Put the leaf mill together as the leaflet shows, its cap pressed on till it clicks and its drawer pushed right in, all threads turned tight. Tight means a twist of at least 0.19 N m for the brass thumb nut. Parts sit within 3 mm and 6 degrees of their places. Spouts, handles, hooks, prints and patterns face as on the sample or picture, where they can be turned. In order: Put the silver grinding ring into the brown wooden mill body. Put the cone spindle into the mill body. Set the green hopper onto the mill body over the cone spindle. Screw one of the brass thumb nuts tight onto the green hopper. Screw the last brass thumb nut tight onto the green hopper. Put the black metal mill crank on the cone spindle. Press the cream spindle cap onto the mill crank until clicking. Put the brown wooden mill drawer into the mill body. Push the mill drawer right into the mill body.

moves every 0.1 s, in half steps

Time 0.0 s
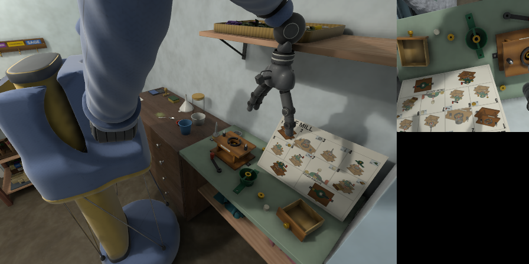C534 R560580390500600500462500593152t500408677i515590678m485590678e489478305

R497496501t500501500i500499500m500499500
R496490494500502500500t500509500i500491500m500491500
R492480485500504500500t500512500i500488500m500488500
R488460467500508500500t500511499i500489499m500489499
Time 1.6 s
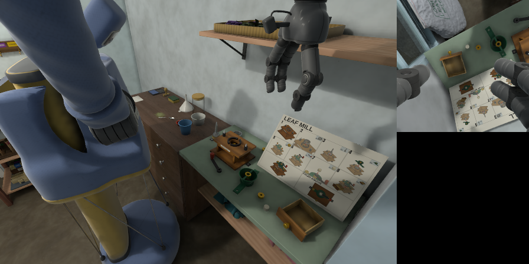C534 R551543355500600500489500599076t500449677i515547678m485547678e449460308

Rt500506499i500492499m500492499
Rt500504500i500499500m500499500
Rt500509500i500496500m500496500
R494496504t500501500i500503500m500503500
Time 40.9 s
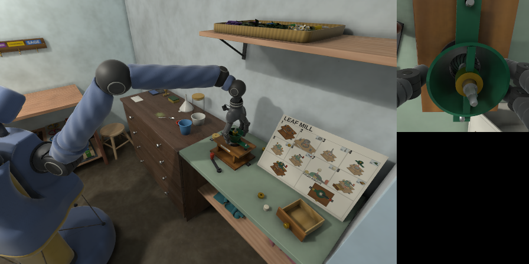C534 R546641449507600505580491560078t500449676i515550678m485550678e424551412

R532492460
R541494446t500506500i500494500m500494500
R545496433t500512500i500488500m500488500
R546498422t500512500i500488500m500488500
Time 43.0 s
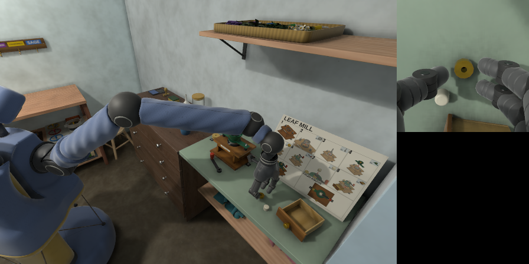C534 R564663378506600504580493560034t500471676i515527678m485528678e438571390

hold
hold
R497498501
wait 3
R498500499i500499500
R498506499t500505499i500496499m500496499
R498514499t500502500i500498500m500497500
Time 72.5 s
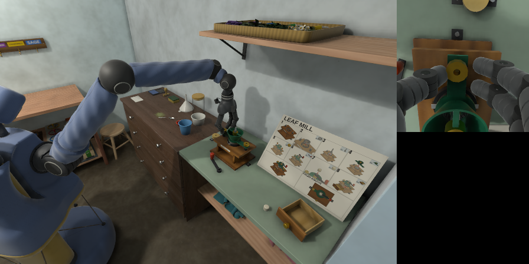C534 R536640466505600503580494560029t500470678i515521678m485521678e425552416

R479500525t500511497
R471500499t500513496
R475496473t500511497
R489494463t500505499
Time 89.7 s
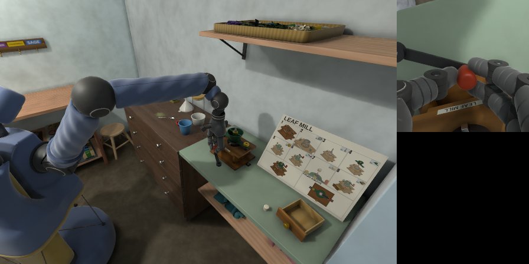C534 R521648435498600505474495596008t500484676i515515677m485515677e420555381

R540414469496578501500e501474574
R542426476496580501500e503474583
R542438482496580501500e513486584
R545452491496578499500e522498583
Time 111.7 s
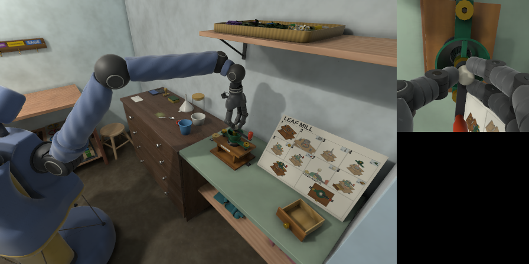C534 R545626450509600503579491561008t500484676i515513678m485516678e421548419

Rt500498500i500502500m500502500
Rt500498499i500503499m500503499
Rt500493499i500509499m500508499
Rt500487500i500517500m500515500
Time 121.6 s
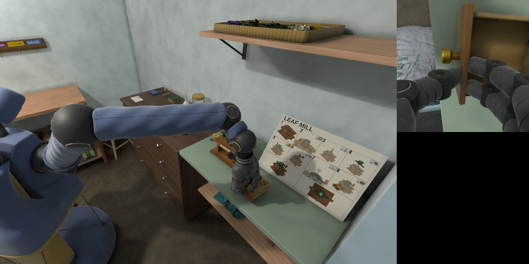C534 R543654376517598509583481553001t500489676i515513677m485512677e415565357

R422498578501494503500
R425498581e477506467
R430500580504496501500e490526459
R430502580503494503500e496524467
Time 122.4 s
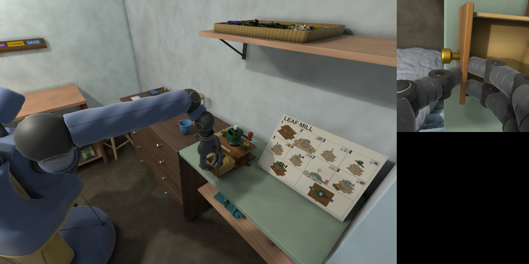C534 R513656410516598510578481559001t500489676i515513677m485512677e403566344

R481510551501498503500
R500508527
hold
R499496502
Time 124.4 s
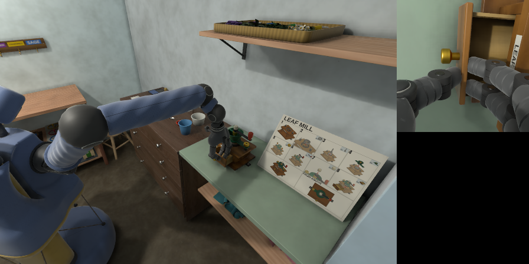C534 R526658428513598512578483561001t500488676i515512677m485512677e419567360

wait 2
Rt500519490i500484493m500484493
Rt500505498i500496499m500496499
Rt500499500i500501500m500501500
Rt500498500i500502500m500503500
Rt500498500i500504500m500504500
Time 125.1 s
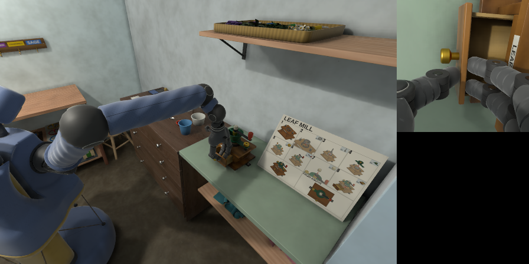C534 R526658428513598512578482561006t500485677i515514678m485514678e419568360

Rt500498500
Ri500502500m500502500
Rt500498499
Rt500499500
Rt500498500
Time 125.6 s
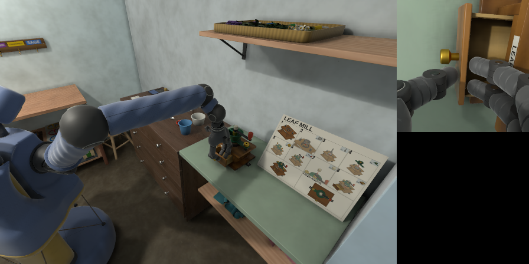C534 R526658428513598512578482561011t500483676i515517678m485517678e419568359

R496494499500502500500t500496500i500503500m500503500
R494482498501502498500e495496503
R490470497499498496500
R489466496497482497500
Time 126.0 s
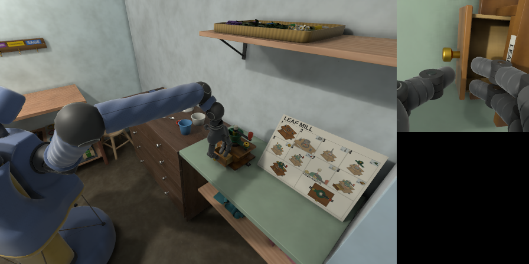C534 R525655428515598512577481560018t500479676i515519678m485519678e417566359

R489472496495462496500t500494500i500506500m500506500
R486486498489438496500
R484494497487420496500
R484496499487414496500e485460541
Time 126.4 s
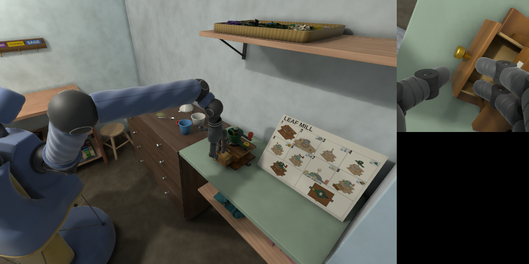C534 R522652427512599510538486591029t500473676i515525678m485525678e413559364

R482496498487414496500
R480496496487414496500
R482498496488414498500
R484498497490414499500e493480534
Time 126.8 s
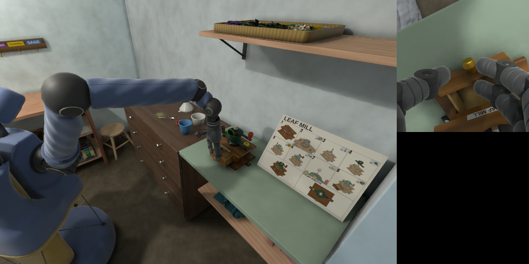C534 R519652427509599508483494598029t500473676i515525678m485525678e407550372

R484500499490416499500e506498513
R485506499492424499500e522520490
R491518501494436500500e536536480
R498536506496448501500e544544481
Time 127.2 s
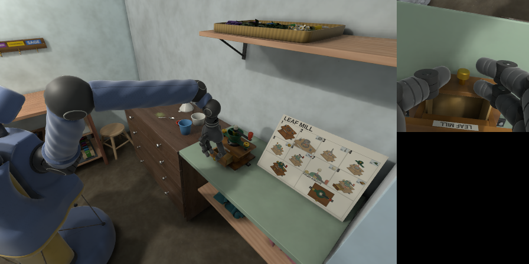C534 R516655427506600506429500571029t500473676i515525678m485525678e409552371

R505542510496462499500e545548483
R515528518499480496500e545550479
R524512523504492493500e541550477
R528502524507498492500e533540483
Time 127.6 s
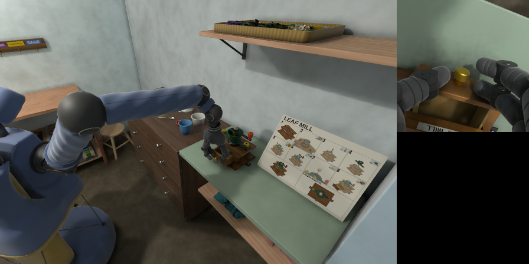C534 R521661430509599508420502560029t500473676i515525678m485525678e417561366

R529502526507500492500m500499500
R529504526505500491500t500504499i500497499m500497499
R526506523504500493500t500507499i500495499m500495499
R523508520t500507498i500494498m500494498
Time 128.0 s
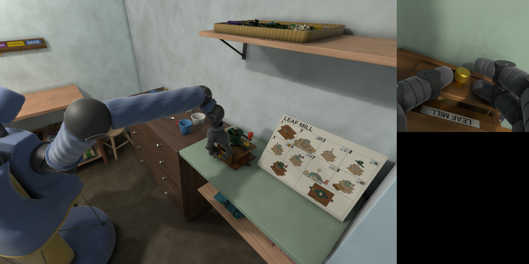C534 R526662435514598511420504560023t500478675i515522677m485524677e420565365

R518508516i500496499m500495499
R513508511t500501500i500499500
R508506509t500498501i500501501m500498500
Rt500497502i500502501m500499500
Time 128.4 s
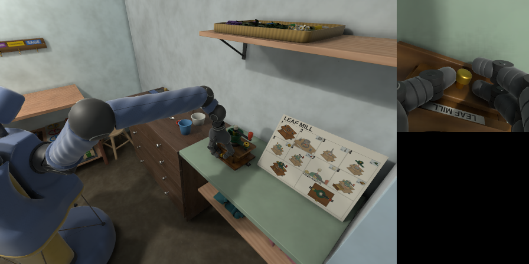C534 R528662436514598511420505560019t500480674i515520677m485523677e423566366

Rt500496502i500502501
Ri500502501m500499501
Rt500495502m500500501
R503504503
R494502498i500501500
R484494491
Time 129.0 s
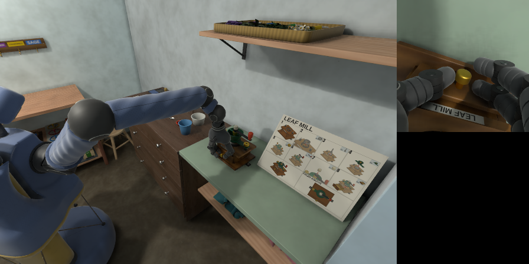C534 R528662436515598511420505560021t500479675i515522678m485523678e422566366

R469476478498500506500t500497501i500502500m500501500
R456450467496500507500t500498500i500502500m500502500
R449430463493500510500t500494500i500507500m500507500
R450416461489500513500t500487500i500513500m500513500
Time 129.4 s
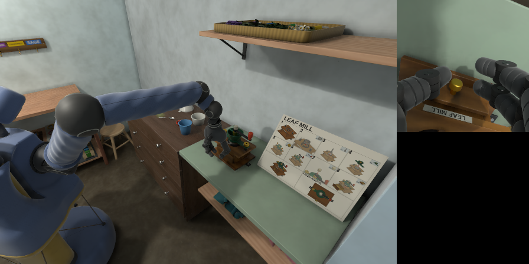C534 R522656431511599509420503560027t500474676i515524678m485524678e415560365

R453412464489500515500t500485500i500515500m500515500
R456418467489500513500t500489500
R464436474493500510500i500506500e483462551
R476458482493502508500e502486532
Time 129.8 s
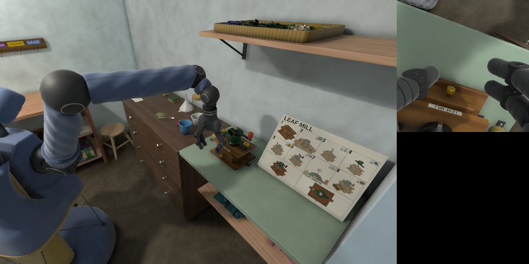C534 R511638423502600502420500560058t500459676i515540678m485540678e406548374

R490480493
R496494499
hold
hold
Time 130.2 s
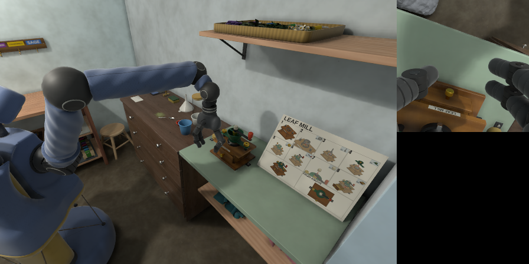C534 R510636422499600500420499560059t500459676i515540678m485540678e406547376

hold
hold
R501498498
hold
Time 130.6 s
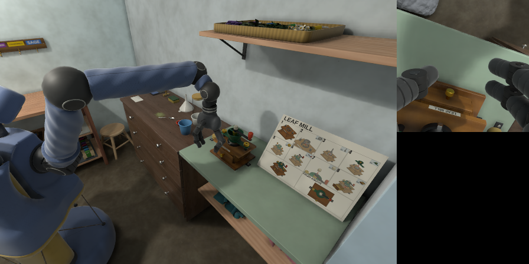C534 R510636422499600500420499560059t500459676i515540678m485540678e407547377

hold
hold
hold
hold
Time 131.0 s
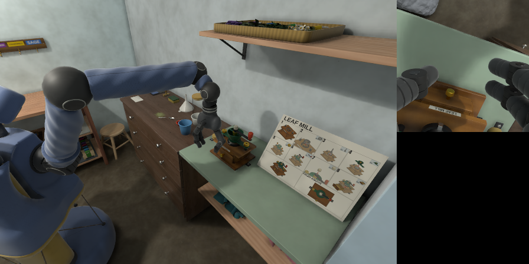C534 R510636422499600500420499560059t500459676i515540678m485540678e407547377

hold
hold
hold
hold
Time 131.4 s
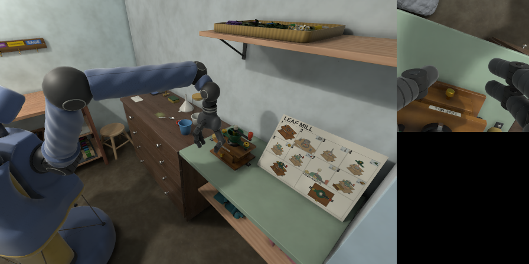C534 R510636422499600500420499560059t500459676i515540678m485540678e407547377

done
